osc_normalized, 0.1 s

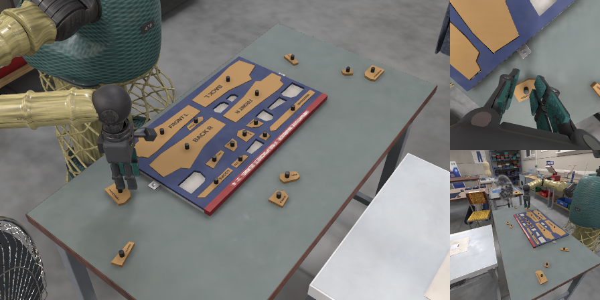R 525 -473 46, 1 1 -100, 52 -85 -1, 32. Base. Camera 1214 -1047 996, -40 58 -71, 83 56 -1

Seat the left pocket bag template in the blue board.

[0.000, -0.014, -0.011, 0.000, 0.000, 0.000, 0.43, 0.000, 0.000, 0.000]
